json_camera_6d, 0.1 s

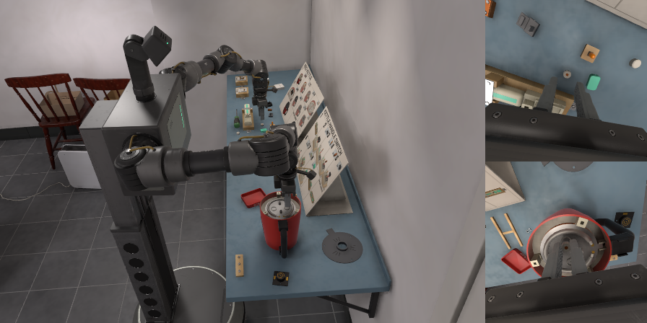R 161 144 1483, 7 79 61, 2 61 -80, 14. L 102 -247 2219, 8 79 61, 20 59 -79, 30. Base. Camera 1219, -7 -79 -61
{"right": {"position": [0.161, 0.144, 1.483], "rotation": [0.997, -0.073, -0.025, 0.025, 0.606, -0.795], "gripper": 0.014}, "left": {"position": [0.102, -0.247, 2.219], "rotation": [0.978, -0.178, 0.110, 0.196, 0.587, -0.786], "gripper": 0.030}, "base": [0.000, 0.000, 0.000]}

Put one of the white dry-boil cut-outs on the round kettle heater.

{"right": {"position": [0.161, 0.148, 1.486], "rotation": [0.997, -0.074, -0.025, 0.025, 0.606, -0.795], "gripper": 0.008}, "left": {"position": [0.102, -0.247, 2.219], "rotation": [0.978, -0.179, 0.110, 0.196, 0.587, -0.786], "gripper": 0.030}, "base": [0.000, 0.000, 0.000]}
